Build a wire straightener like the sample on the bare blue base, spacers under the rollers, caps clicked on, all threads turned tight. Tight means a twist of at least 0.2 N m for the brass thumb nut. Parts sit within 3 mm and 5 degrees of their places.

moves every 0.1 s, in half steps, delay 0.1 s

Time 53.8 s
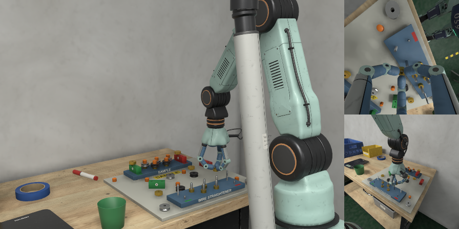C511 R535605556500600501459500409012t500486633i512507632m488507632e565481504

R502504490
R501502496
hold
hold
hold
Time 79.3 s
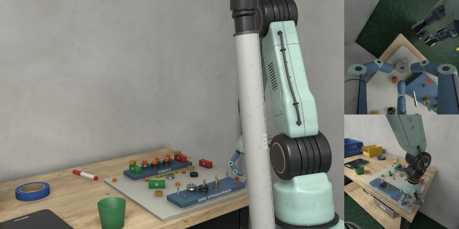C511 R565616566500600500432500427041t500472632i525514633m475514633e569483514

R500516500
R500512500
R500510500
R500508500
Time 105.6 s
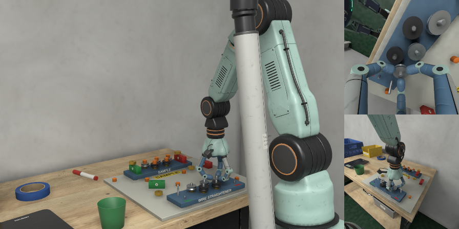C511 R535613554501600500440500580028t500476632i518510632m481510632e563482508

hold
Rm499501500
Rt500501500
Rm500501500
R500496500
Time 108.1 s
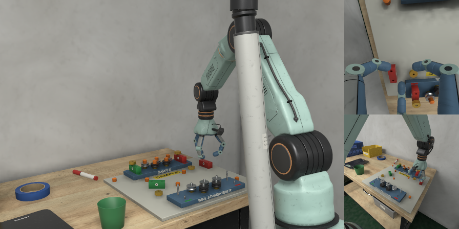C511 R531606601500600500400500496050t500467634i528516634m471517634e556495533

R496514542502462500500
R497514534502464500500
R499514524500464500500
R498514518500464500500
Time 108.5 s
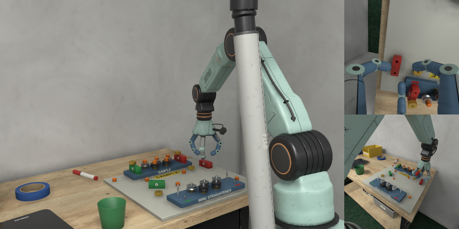C511 R530609609500600500405500468050t500467634i528516634m471517634e555501539

R498514512502462500500
R499512506502466500500
R500510502500474500500
R500506502500484500500
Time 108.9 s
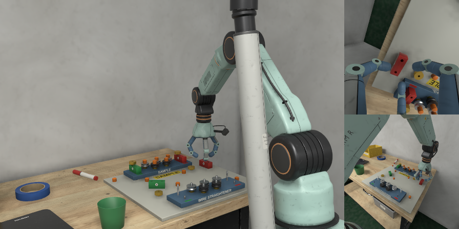C511 R530612611500600500417500444050t500467634i528516634m471517634e554503542

R500504500
R500502500500498500500
R500500500
hold
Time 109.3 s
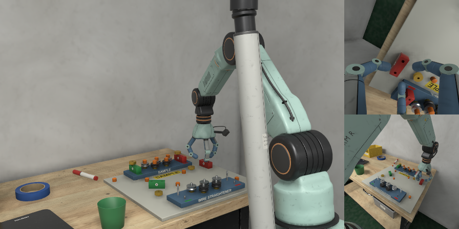C511 R530613612500600500420500440050t500467634i528516634m471517634e554504543

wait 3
R500508500500504500500
R500516500500506500500
R500520500
R500516500
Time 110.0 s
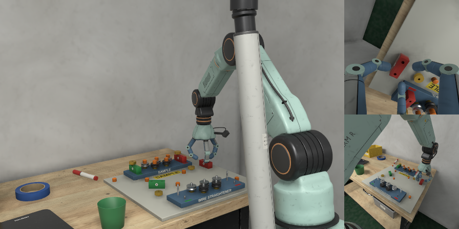C511 R530615612500600500419500442050t500467634i528516634m471517634e554504543

R500514498
R500512500
R500508500
R500504500
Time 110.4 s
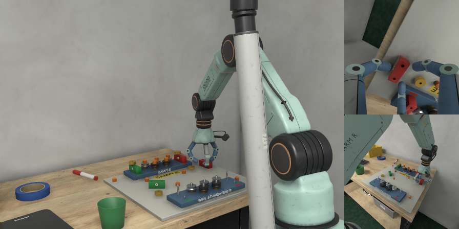C511 R530618611500600500419500442050t500467634i528516634m471517634e553506544

R500502500
hold
Rt500506499i495497499m505497499
Rt500512499i490494499m510494499
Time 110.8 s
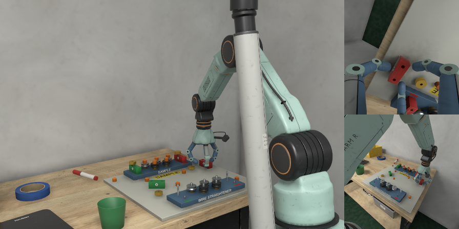C511 R530618612500600500419500442050t500467634i528516634m471517634e553506545

hold
Rt500509499i488493499m511494499
Rt500502499i496498499m504498499
Rt500506496i495496495m505496495
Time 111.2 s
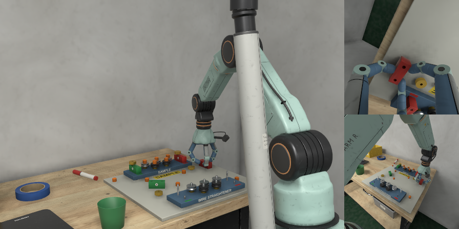C511 R530618612500600500419500442028t500477634i518511634m481512634e553506545

Rt500511493i491493491m509493491
Rt500514491i487491489m513491489
Rt500513493i489490491m510490492
Rt500514493i493489494m507490495
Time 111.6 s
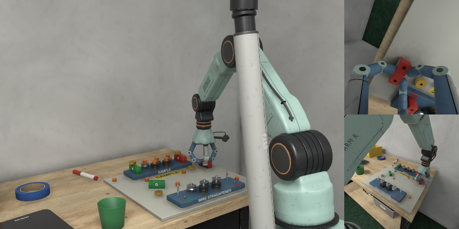C511 R530618612500600500419500442021t500478632i512512629m488512629e553506545

Rt500513492i497489496m503489497
Ri499489497m501489497
hold
R500498500
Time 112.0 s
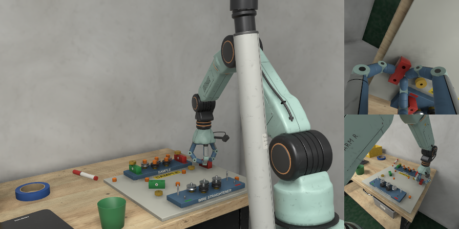C511 R530618612500600500419500442019t500478633i510511629m490511629e553506545

R500486500t500515491i500488497m500489497
R501470496
R506444479
R513426458t500515490i502488497m499488497
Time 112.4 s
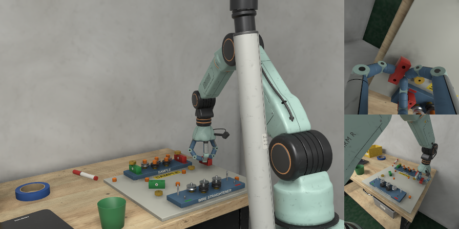C511 R530614611500600500419500442019t500478633i509511629m490511629e553504543

R522434433
R528452410
R531474398t500516489i502487497m498488497
R531488396
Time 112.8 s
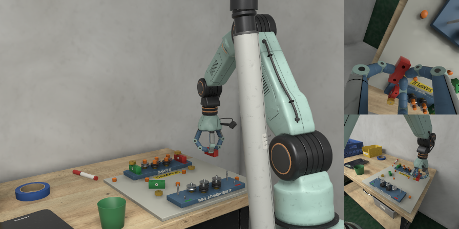C511 R535601595500600501419500442019t500477633i510510629m489510630e559492529

R531496396498498500500
R534500395i502488497m497488498
R532504400
R529506406
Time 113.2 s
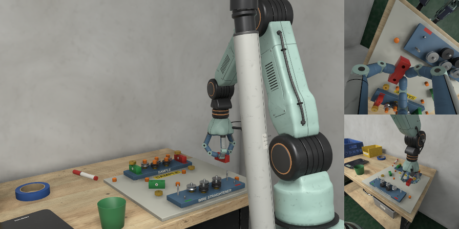C511 R542601572500600501419500441020t500477633i511510630m488510630e565483512

R521506427t500515491i493492492m508492492
R515508448
R508508471
R505508487t500514492i496491495m505492494
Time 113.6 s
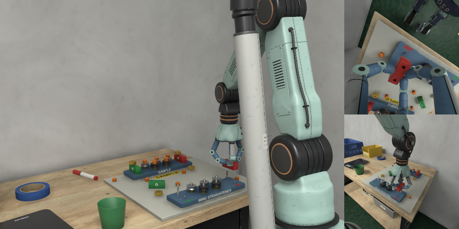C511 R546602558500600500419500441018t500477633i508511628m491511628e569479500

Rm502491496
hold
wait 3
R500502500i498490496
R498506502500502502500
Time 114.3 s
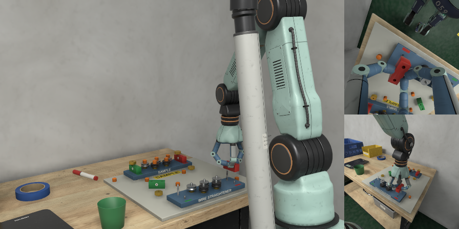C511 R547603557500600500419500441017t500477633i508511628m492511628e569479500

R498508502500504502500
R498510500t500515491i499490497m501490496
R500510500
R500510500
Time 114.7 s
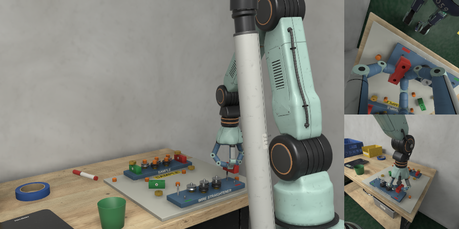C511 R546605557499600500418499443017t500477633i508511628m492511628e569480501

R500510500
R500510500
R500510500
R500510500
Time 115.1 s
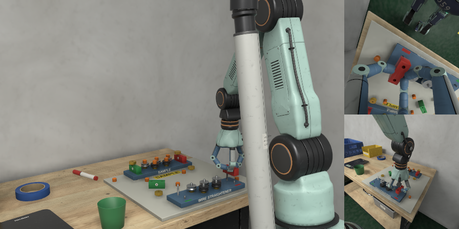C511 R546607557499600500418499443017t500477633i508511628m492511628e568480503

R500510500t500515490i500489497m500489497
R500510500
R500510500
R500510500
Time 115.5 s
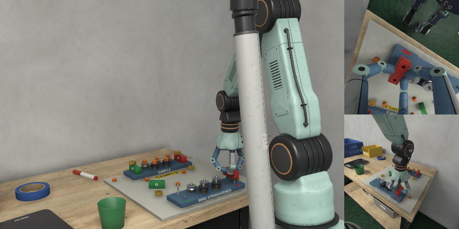C511 R546609557499600500418499443017t500477633i508511628m492511628e567481505

R500510500
R500510500
R500510500
R500510500
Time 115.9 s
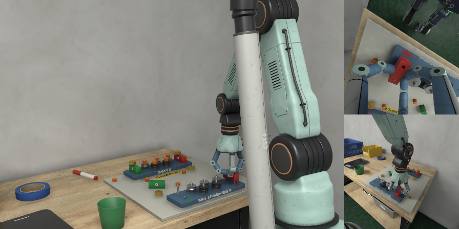C511 R546612557499600500418499443017t500477633i508511628m492511628e566481507

R500510500i501489498m499489497
R500510500
R500508500
hold
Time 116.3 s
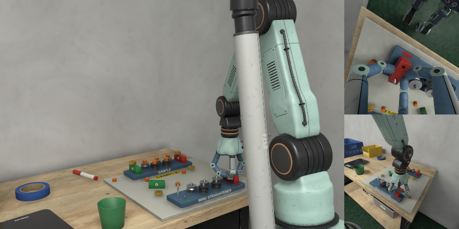C511 R546614557499600500418499443017t500477633i508511628m492511628e566482509

hold
Rt500512493i499495499m501495498
Rt500504498i500497500m500497500
Rt500499500i501500500m499500500
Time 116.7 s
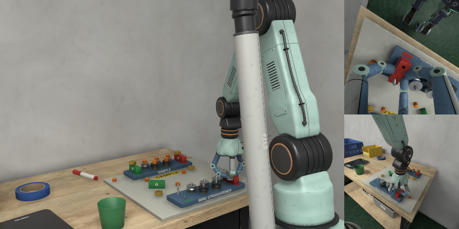C511 R546614557499600500418499443017t500477633i508511628m492511628e565482509

Rt500496500i503501500m497501500
Rt500495500i505502500m495502500
Rt500490501i516506503m485505503
Rt500494500i515504503m485504503
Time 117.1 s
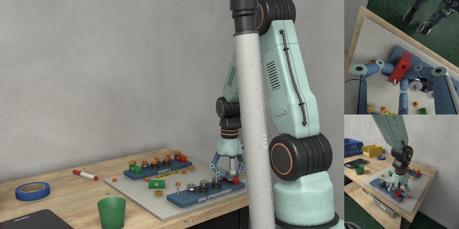C511 R546614557499600500418499443024t500473633i511512628m489512628e565482509

Rt500498499i512502503m488503503
R500498500i506500502m494501502
R500486500t500502499
R497474504
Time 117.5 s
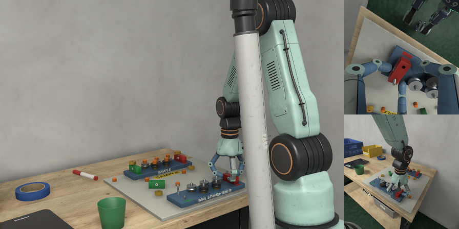C511 R546614557499600500418499443044t500469633i525515632m475516632e565482509

R487466522500500498500
R473468543t500503500i496497500m504497500
R458480567500492500500
R446494585500482500500t500505500
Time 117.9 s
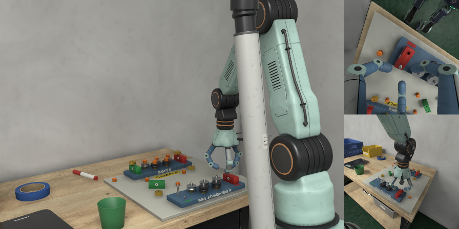C511 R542607564500600500418500442040t500471632i524514632m476514632e566482507

R443500592500474500500t500504499i497498498m503498498
R443502592500468500500t500503500i499500500m501499500
R443504590500464502500t500502499i495497498m505497498
R443506589502464502500t500500501i500500501m500500501
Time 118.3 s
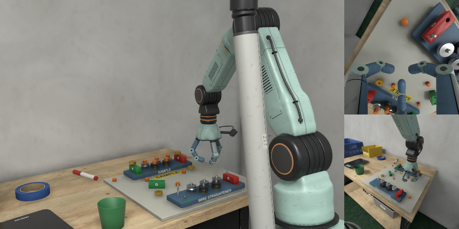C511 R530607583501600499432500426032t500475632i521512631m479512632e559488521

R446514585502464500500t500502499i496498499m504498499
R449520580502464500500t500500501i502501502m498501502
R464526558502470502500i502501501m498501501
R478528536502478502500
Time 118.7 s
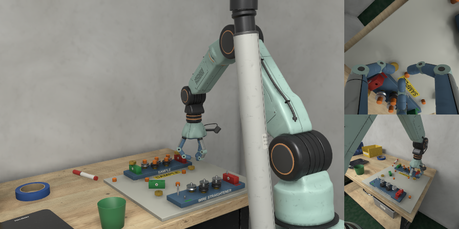C511 R519610601501600499454499411029t500476632i519511632m481511632e551499535

R491522516
R497514505502496500500
hold
R500502500
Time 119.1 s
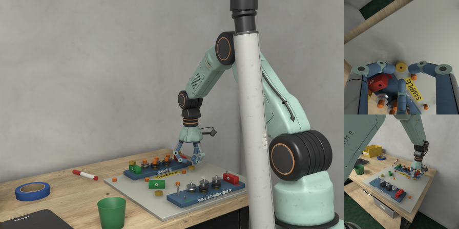C511 R517614604500600500461500408032t500476633i521512632m479512633e548504540

hold
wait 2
R500508500
R498516500
R498518502
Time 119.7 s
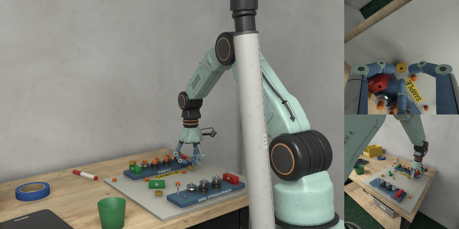C511 R517615604500600500461500408032t500476633i521512632m479512633e548504540

R500516502
R500514500
R500512500
R500508500
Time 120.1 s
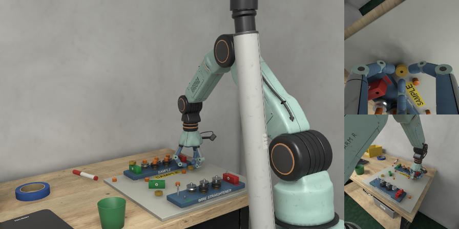C511 R516619605500600500461500408032t500476633i521512632m479512633e547505541

R500506500
hold
hold
Rt500505500i496498500m504497500
hold
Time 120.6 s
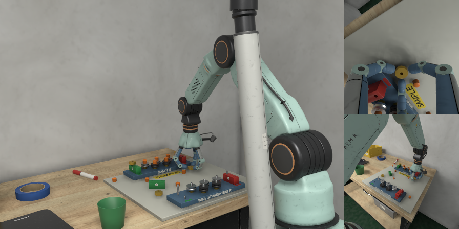C511 R516620604500600500461500408032t500476633i521512632m479512633e547506542

Rt500505500i496498500m504497500
Rt500504500i496497500m505498500
Rt500498500i500499500m502499500
Rt500502498i496497497m505498497
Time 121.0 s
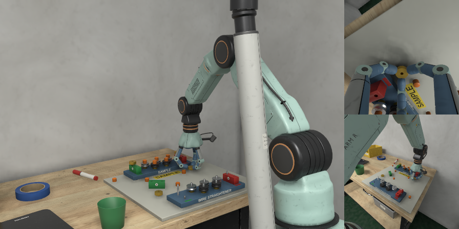C511 R516620605500600500461500408023t500481633i517510633m483510633e547506542

Rt500505495i491495493m509495493
Rt500509494i487493491m512493491
hold
Ri489494493m511494493
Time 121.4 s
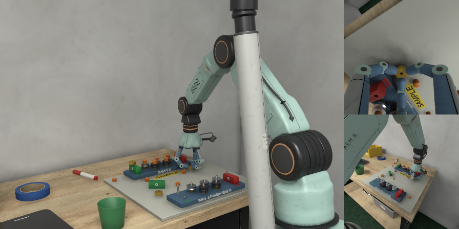C511 R516620605500600500461500408021t500481632i516509631m484508632e547506542

hold
hold
R500488500
R500472498
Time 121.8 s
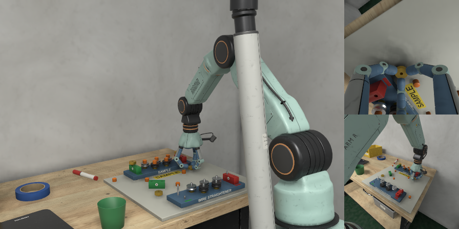C511 R516620604500600500461500408021t500481632i515509631m484508632e547506542

R509446486
R520426469500498500500
R535432450500496502500
R547450430500496500500
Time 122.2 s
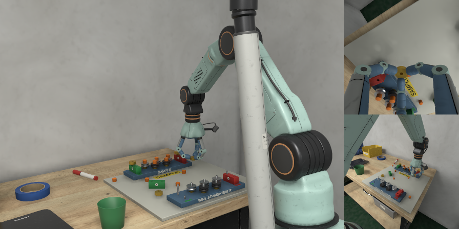C511 R519607600500600500462500407021t500481632i515509631m484508632e550499536

R553472421500496500500
R556486413498496500500
R558496414498496500500
R558500416498496500500i491493493
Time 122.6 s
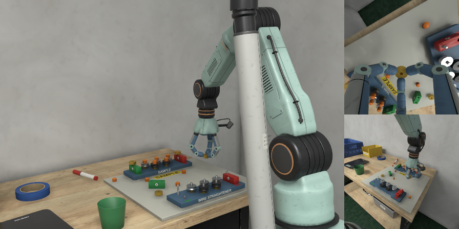C511 R531602582499600500465500406021t500481632i515509631m484508632e559488521

R555502419498496498500
R547504428498494498500
R536506444
R526508460
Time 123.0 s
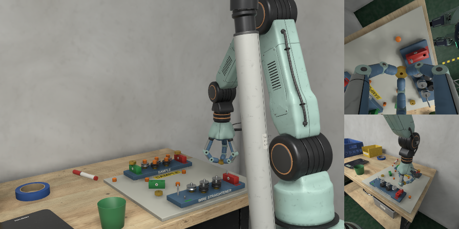C511 R542603566500600500468500405021t500481632i516509631m484508632e566482508

R515508478500498500500
R506508491
R503504496498500500500
hold
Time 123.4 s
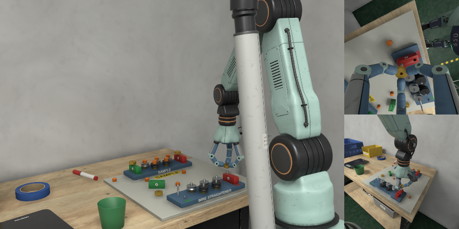C511 R545604561499600500469500405021t500481632i516509631m484508632e568480504

hold
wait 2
R500502500
R498506500
R498508500i491492494m512494492
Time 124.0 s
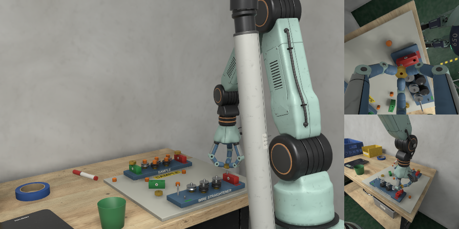C511 R545605561500600500469499405021t500481632i516509631m484508632e567481504

R500508500
R500508500
R500510500
R500510500
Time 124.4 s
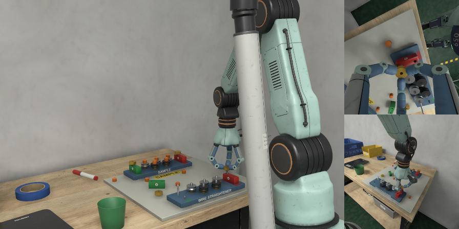C511 R545607561500600500469500405021t500481632i516509632m484508632e567481506

R500508500
R500508500
R500508500
R500506500
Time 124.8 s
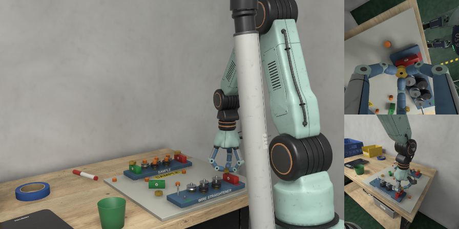C511 R545608561500600500469499405021t500481632i516508632m485508632e566481507

hold
hold
R500504500500526500500
R500504500500554500500t500509495i489492492
R500504500500580500500
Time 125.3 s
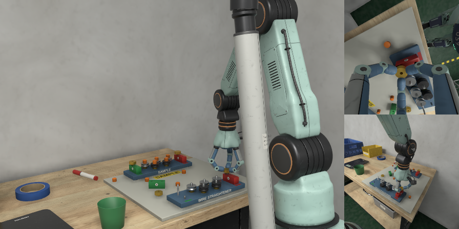C511 R545608561499600500462500407021t500481632i516508632m485508631e566482507

R498504502500600500500
R498504502500610498500
R498504502498612498500
R500504502498610500500
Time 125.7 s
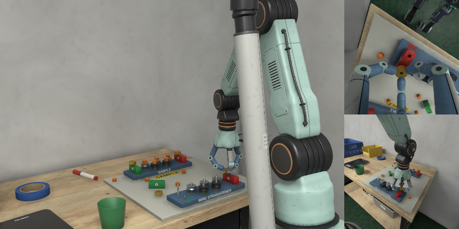C511 R545609562500600500412500453021t500481632i516508632m485508631e566482507

R500504500500612500500
R498504500500612500500
R498504500500610500500
R500504502500610500500
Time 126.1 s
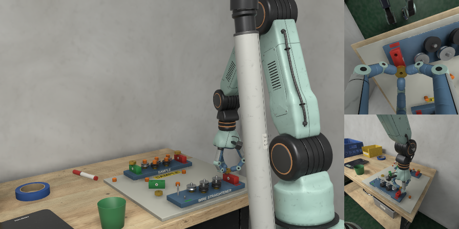C511 R545609562500600500405500533021t500480632i516508632m484508631e566482508

R500504500500610500500
R498504500500612500500
R498504500500614500500
R498504500498612500500
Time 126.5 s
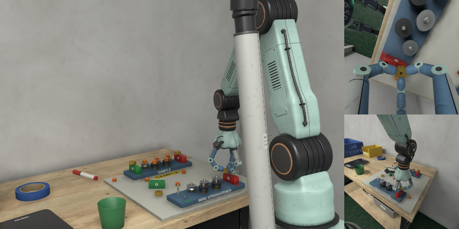C511 R545609562500600500459500591021t500480632i516508632m484508631e566482508

R500504502498610500500
R500504500500612500500i490492493m511493493
R498504500500612500500
R498504500500612500500
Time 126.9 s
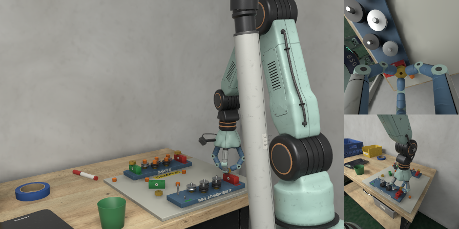C511 R545609562499600500540500592021t500480632i516508631m484508631e566482508

R498504500500612498500
R498504500500610498500
R498504500500612500500
R498504500500614500500
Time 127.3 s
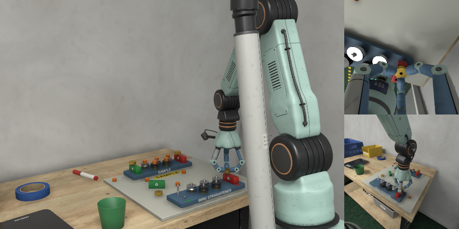C511 R545609562500600500594500534021t500481632i516508632m484508631e566482508

R498504500500612500500
R498504502500610500500
R498504502500608500500
R498504502500590500500
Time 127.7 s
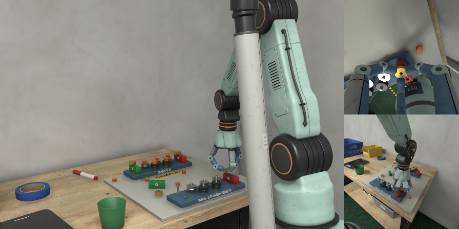C511 R545609562499600500588501453021t500481632i516509632m484508631e566482507

R498504502498568500500
R498504502498538500500
R498504502500514498500
hold
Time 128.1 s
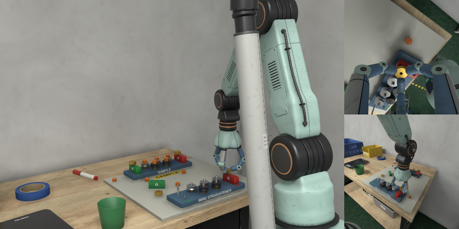C511 R545609561499600500554500416021t500481632i516509632m484508632e566482508

hold
R500500502
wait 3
R500500500
hold
hold
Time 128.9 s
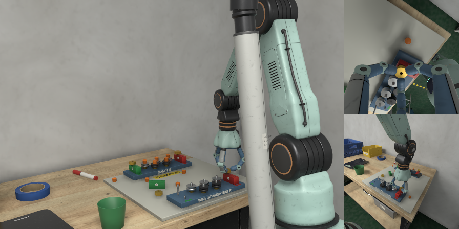C511 R545609561500600500553500415021t500481632i516508632m484508632e566481507

hold
Ri491492493m510493493
R500502502t500504498i496496497m505497497
R500504502500496500500t500499500i500500501m500500501
R500506502500492500500t500497500i502501500m498501500
R500506502500484500500t500495500i504502500m496502500
R500504502500466500500
R500502500500446500500t500498500
